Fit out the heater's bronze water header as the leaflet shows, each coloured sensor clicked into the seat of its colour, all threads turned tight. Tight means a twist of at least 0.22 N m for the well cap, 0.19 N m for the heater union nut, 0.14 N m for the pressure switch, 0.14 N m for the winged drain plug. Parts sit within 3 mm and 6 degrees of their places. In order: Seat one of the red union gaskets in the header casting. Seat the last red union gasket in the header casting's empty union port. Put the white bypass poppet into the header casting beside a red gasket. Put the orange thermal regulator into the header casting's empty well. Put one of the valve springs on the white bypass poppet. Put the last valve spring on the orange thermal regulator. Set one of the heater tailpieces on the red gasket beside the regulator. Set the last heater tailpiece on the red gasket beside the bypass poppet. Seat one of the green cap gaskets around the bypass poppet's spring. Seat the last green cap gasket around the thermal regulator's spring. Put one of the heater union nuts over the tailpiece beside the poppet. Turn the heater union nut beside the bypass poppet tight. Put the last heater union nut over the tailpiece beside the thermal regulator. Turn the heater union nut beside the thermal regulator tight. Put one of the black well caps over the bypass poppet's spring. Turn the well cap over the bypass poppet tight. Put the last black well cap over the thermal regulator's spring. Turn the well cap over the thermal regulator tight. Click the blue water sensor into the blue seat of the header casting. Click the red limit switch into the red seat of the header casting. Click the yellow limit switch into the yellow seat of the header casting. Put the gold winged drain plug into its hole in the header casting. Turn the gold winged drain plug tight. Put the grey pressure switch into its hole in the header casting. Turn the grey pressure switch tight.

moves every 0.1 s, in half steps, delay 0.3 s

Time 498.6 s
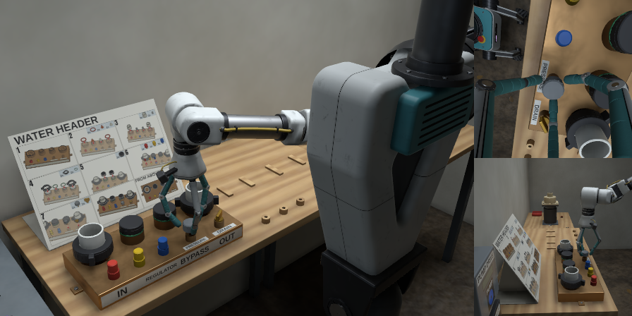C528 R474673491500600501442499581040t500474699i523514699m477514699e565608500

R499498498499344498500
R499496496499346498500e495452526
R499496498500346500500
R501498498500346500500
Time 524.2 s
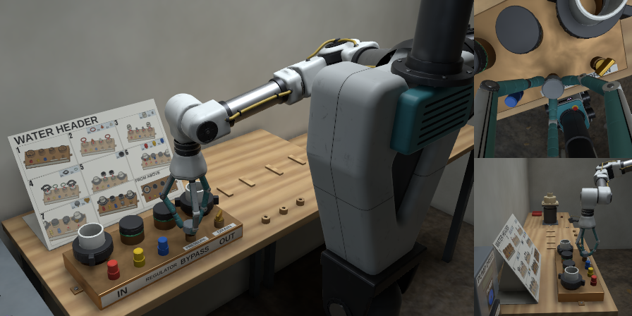C528 R474675492500600500598500482030t500479699i518511699m481511699e560579513

R501498496502646499500
R499498496500648500500
R499498496500648500500
R499498496500648500500
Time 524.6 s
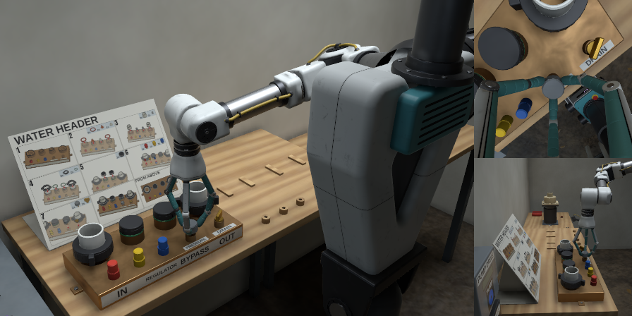C528 R474675492500600501572500431030t500479699i519510699m481511699e561583512

R499498496502648499500
R499498496502648499500i478490492m519487493e507532490
R499498496502648499500
R499498496502650501500
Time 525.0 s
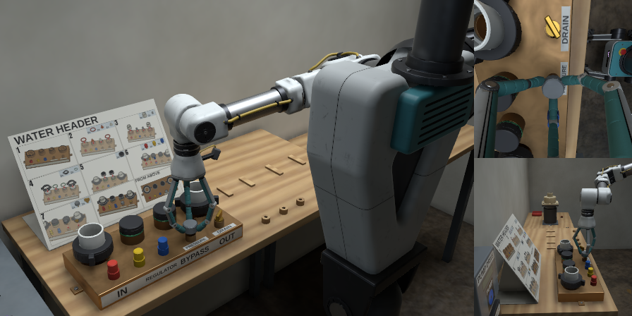C528 R474675492500600500498500400030t500479699i519510699m481511699e562589510

R499498496502650499500
R499498496500650500500
R499498498500648500500e508534483
R499498498500648500500
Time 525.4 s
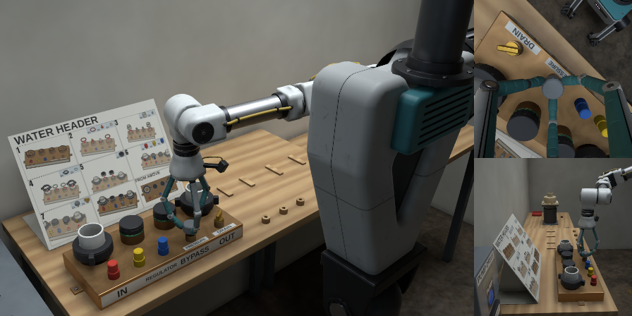C528 R474675492501600500425501434030t500479699i518511699m481511699e563595508

R499498498502648499500
R499498498502648499500t500510497i486493495m514492495
R499498496502650499500
R499498498502650499500e505542476
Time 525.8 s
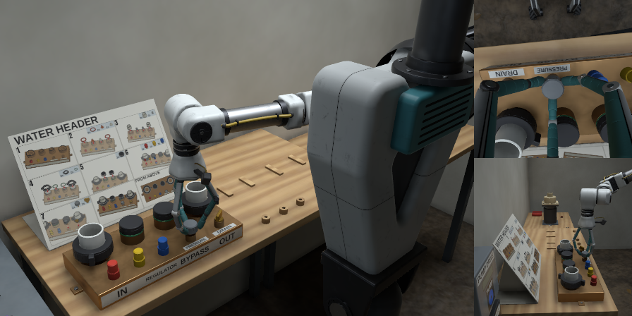C528 R474675491501600500400501501030t500479699i518511699m481510699e564599505

R501498498502634499500
R501498498500606500500
R501498496501580502500
R499498496501564502500t500511497i482494495m514489495
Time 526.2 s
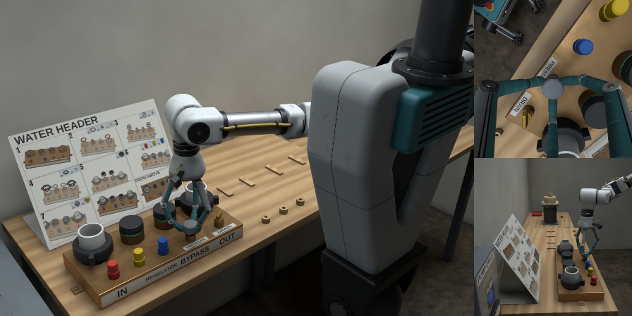C528 R474675491501600500433501574030t500478699i518511699m480511699e564606501

R499498496502558499500t500513497i479494494m515487495
R499498496502556499500t500514496i476493493m516485494
R499498496500550500500t500515496i475493492m517484493
R499498498500540500500i474493492m517483493
